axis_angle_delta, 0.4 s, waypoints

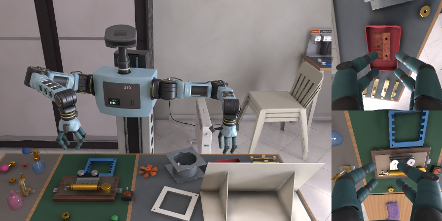R 488 -110 999, 0 0 -100, -11 99 0, 37, tips 19 -27 131, 19 27 131, -19 26 131, -19 -26 131. L 275 551 920, 0 0 -100, -94 -35 0, 31, tips 19 23 131, 19 -24 131, -19 -23 131, -19 23 131. Base. Camera 1536 478 1733, -88 -15 -45, -17 99 0

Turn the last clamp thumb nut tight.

done
